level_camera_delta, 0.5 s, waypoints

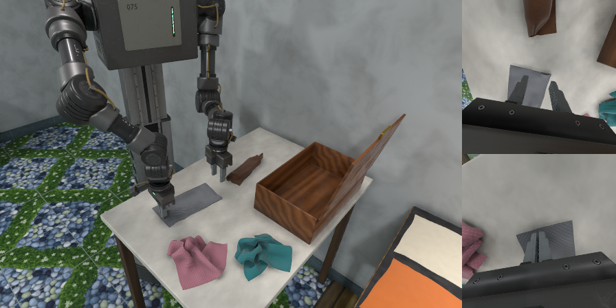R -215 791 757, -1 100 0, -63 -1 78, 3. L -22 730 903, 0 100 0, 63 0 -77, 43. Base. Camera 822, 2 57 82, 100 -4 0

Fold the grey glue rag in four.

R503505498500500500497 L500500500500500500500 B500500500
